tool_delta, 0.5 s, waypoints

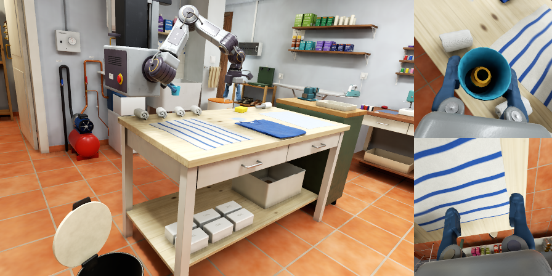R 131 162 1196, 0 100 0, 64 0 -77, 72. L -178 210 1633, 81 57 -15, -18 0 -98, 59. Base. Camera 1168, 3 30 95, 100 -9 0

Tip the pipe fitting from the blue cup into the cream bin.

R500501500500500500500 L500500501500500499481 B419410515
